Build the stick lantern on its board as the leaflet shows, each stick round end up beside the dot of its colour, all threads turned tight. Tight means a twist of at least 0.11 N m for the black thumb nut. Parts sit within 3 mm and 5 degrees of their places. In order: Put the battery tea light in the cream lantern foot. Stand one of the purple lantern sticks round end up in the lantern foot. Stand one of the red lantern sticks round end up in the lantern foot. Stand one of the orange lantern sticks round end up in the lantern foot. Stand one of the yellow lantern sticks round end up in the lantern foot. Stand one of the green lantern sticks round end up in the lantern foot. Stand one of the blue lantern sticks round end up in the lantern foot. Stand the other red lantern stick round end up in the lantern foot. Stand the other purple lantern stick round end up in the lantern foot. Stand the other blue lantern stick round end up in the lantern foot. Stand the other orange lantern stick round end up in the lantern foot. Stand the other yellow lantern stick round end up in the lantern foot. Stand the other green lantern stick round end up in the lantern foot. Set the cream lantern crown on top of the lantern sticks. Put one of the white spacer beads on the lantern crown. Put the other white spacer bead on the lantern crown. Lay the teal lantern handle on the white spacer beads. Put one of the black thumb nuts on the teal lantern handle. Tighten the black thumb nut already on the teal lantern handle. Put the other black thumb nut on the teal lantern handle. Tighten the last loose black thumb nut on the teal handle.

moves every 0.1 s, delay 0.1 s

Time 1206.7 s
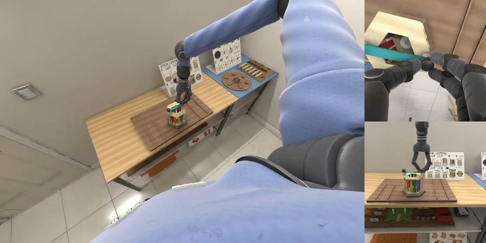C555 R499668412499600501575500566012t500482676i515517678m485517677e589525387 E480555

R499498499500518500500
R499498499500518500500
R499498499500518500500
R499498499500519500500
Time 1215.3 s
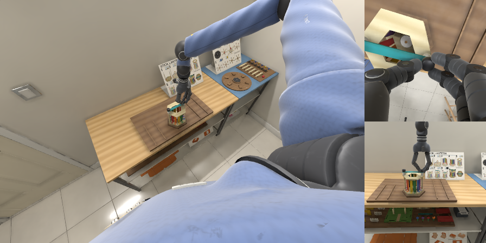C555 R499668413499600501571500570011t500484676i515519678m485516678e590527387 E480555

R499500500500515500500
R500500500500510500500
R499500499501507500500e497502501
R499500499501507499500
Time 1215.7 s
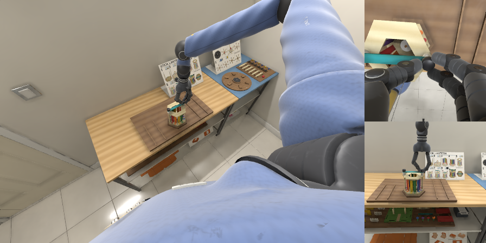C555 R499668413499600501583501556011t500484676i515520678m485515677e591529387 E480555

R499500499500507500500
R500500499500508500500
R500500499500512500500
R499500499500517500500
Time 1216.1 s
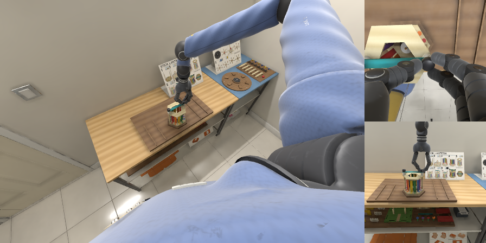C555 R499668413499600501589500546010t500484676i515518677m485515677e591529388 E480555

R500500499500519500500
R500500499500519499500
R500500499500519499500
R499500499501519500500
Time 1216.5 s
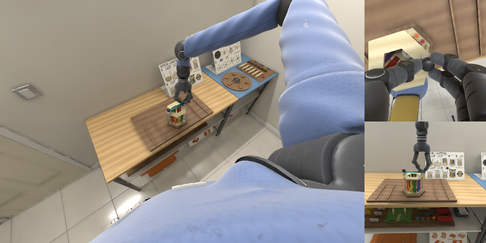C555 R498668413499600501598501522010t500484676i515517677m485517678e591531388 E480555

R500498498500498500500
R500498498
hold
hold
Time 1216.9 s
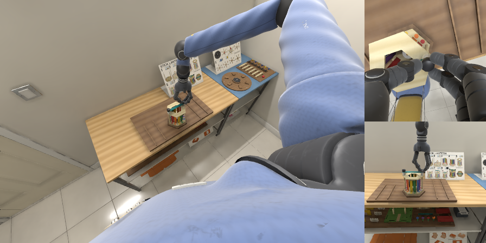C555 R498668413499600500598501521010t500484676i515517677m485517678e592532387 E480555

hold
Rt500511496i500494498m500489496
Rt500505498i500497499m500495498
Rt500499500i500501500m500501500
Rt500498500i500502500m500502500
Rt500497500i500503500m500503500
Rt500497500i500504500m500504500
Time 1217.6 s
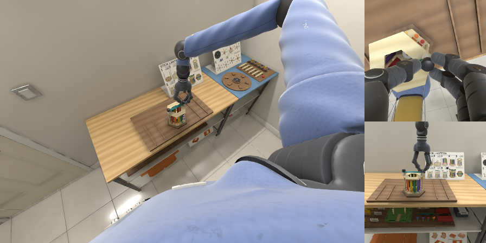C555 R498668413499600500598501520015t500481676i515519677m485518678e592532387 E480555

Rt500497500i500504500m500504500
hold
Rt500497500i500501500m500502500
hold
Rt500498500
R499493499
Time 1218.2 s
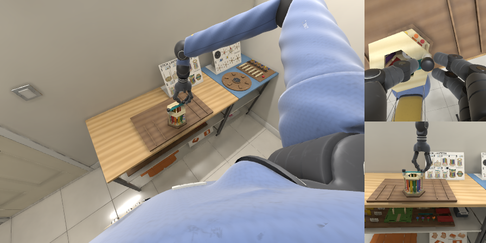C555 R498668413499600500598501520023t500477676i515523678m485523678e592532387 E480555

R500486499
R503472503t500499501
R507460509i500500501e511479493
R514455516e514476491
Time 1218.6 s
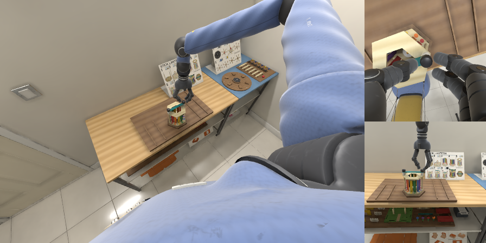C555 R499662414499600501598501520024t500476676i515523678m485523678e594529386 E480555

R519456523t500498500i500503501m500503500e516479490
R519462523t500489500i500511500m500511500e514483491
R516470519m500511500
R509481512
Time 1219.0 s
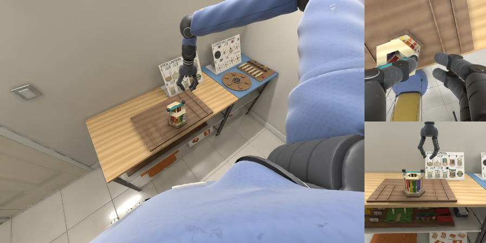C555 R507644423499600501598501520031t500472677i515526679m485526678e601519382 E480555

R505492506
R502497502
Ri500501500
hold
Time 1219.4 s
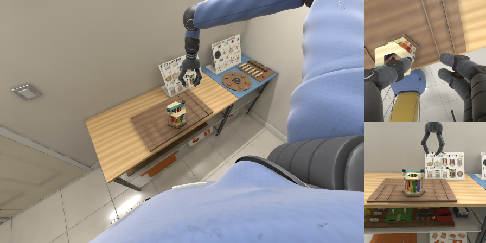C555 R510639427499600500598501520047t500464677i515534678m485534678e602516381 E480555

hold
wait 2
R498499498
hold
R499499498
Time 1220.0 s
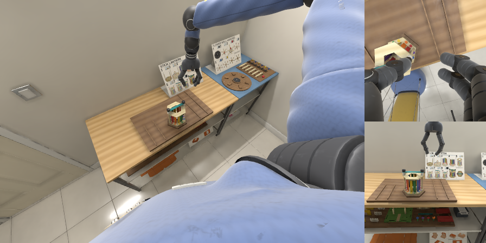C555 R510639427499600500598501520047t500464677i515534678m485534678e602516381 E480555

hold
hold
hold
hold
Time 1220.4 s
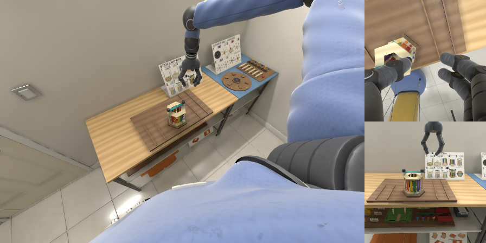C555 R510640427499600501598501520048t500464677i515534678m485534678e602516381 E480555

hold
hold
hold
